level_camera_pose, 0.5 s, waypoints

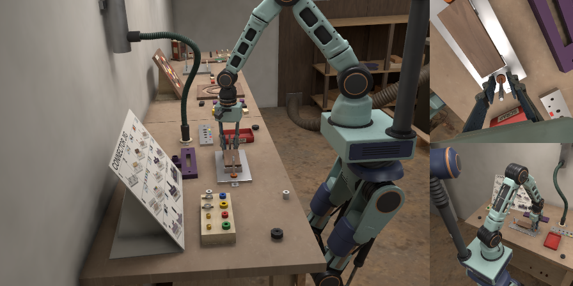R 27 609 1331, -1 100 0, -97 -1 23, 32. Base. Camera 1503, -2 40 92, 100 5 0
R507652583499600500403499523032 B500500500

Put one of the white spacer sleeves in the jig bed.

R507646582500600500403500523032
